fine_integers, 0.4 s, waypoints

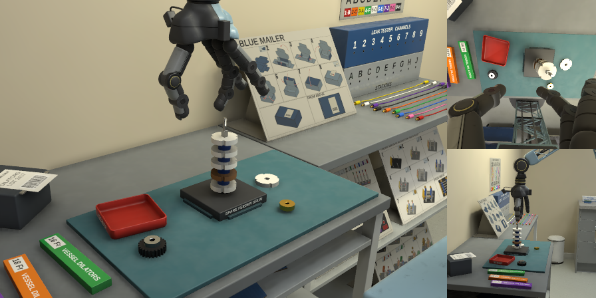R 615 114 243, 0 1 -100, -1 -100 -1, 61, tips 0 -44 176, 30 122 159, 0 41 178, -30 124 157. Camera -60 639 505, 70 -60 -38, -65 -76 2
61460,11380,24285,-31341,99,-47,6117,0,-4354,17565,3034,12201,15944,0,4092,17820,-3034,12417,15702

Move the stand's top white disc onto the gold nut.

63637,4298,21189,-31386,121,-15,6206,0,-4410,17570,3034,12504,15671,0,4175,17821,-3034,12399,15744
